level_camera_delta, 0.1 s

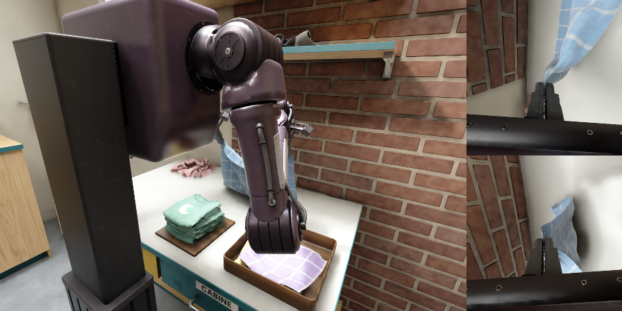R 195 255 790, 34 79 50, -44 61 -66, 2. L -50 255 957, 34 79 51, -44 61 -65, 2. Base. Camera 530, 0 32 95, 100 -1 0

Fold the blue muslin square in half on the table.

R501501500500500500498 L501500500500500500498 B500500500
